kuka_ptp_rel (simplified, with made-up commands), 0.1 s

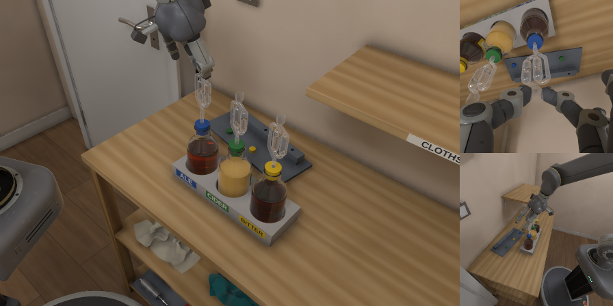R joints 46 -3 11 119 -15 51 -89, 457 -278 345, 27 -22 -94, 73 68 5, 9, tips 0 -17 175, 30 95 177, 0 15 177, -30 94 176. Torso joints 769. Base. Camera -238 -528 754, 72 18 -67, 27 -96 3

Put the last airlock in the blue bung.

PTP_REL {A1 -0.03, A2 0.13, A3 0.00, A4 0.19, A5 0.05, A6 -0.37, A7 0.17}
GRIP(0.0)
